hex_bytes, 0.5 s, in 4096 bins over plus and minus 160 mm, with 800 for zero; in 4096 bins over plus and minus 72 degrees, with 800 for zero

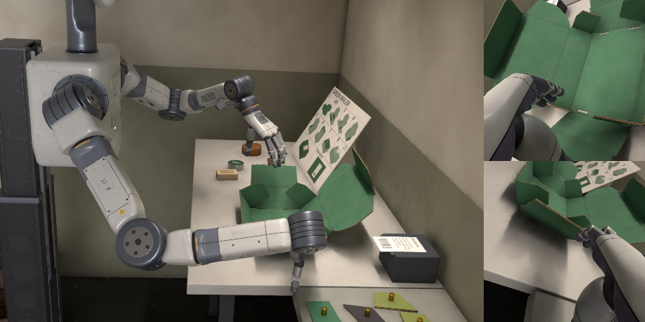R 162 669 1135, 4 97 24, 16 -24 96, 96, tips 15 -37 106, 21 130 107, 4 130 108, -12 131 105, -31 125 84. L 91 591 1623, 6 100 6, -74 0 68, 96, tips 15 12 123, 21 -106 124, 4 -106 125, -13 -106 121, -28 -103 103. Base. Camera 745, 2 35 94, 100 -5 0

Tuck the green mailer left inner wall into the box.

8AEB9468186D7C3B4F00080080080080080080080080080080080080080080080090790A8837738357DF000800800800800800800800800800800800800800800800800800800
